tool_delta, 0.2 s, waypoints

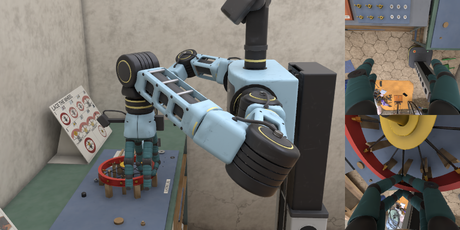R -99 594 1203, 4 93 -38, 45 32 83, 0, tips 19 -7 129, 19 7 130, -19 5 129, -19 -5 129. L -72 350 726, 0 100 0, 8 0 100, 112, tips 19 66 131, 19 -66 131, -19 -66 131, -19 66 131. Base. Camera 683, -1 30 95, 100 2 0

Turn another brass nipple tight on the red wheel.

R499505501534502479500t500513493i500478487m500479488r500520488 L500500500500500500500
